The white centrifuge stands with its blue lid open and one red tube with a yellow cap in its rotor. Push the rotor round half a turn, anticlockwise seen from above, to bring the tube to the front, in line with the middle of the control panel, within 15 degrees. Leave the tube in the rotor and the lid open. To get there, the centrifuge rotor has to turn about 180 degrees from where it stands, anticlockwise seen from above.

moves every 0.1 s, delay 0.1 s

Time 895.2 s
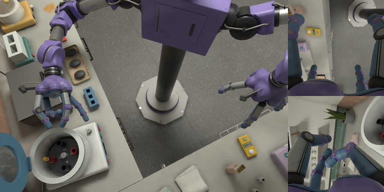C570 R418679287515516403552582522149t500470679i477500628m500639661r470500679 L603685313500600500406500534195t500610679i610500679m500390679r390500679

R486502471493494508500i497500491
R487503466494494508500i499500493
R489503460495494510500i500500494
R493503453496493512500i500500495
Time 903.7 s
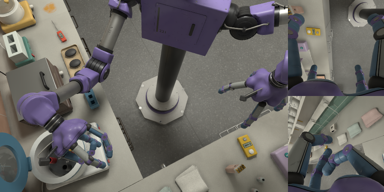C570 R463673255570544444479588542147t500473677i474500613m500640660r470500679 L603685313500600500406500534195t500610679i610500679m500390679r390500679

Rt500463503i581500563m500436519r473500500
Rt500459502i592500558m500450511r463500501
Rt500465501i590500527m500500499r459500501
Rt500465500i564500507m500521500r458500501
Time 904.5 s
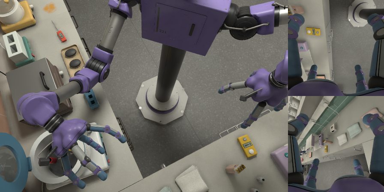C570 R463673255571544444479588542188t500396680i602500681m500603680r399500681 L603685313500600500406500534195t500610679i610500679m500390679r390500679

Rt500498499m500504499
hold
Ri501500500
Rr499500500
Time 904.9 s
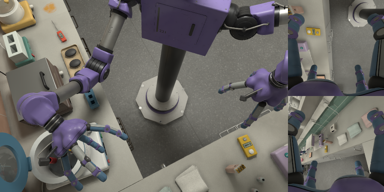C570 R463673255571544444479588542195t500390679i609500679m500609679r391500679 L603685313500600500406500534195t500610679i610500679m500390679r390500679

hold
hold
hold
hold
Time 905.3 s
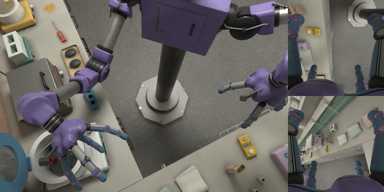C570 R463673255571544444479588542195t500390679i610500679m500609679r390500679 L603685313500600500406500534195t500610679i610500679m500390679r390500679

hold
hold
hold
hold
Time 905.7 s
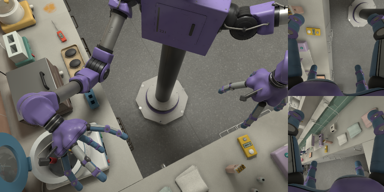C570 R463673255571544444479588542195t500390679i610500679m500609679r390500679 L603685313500600500406500534195t500610679i610500679m500390679r390500679

done
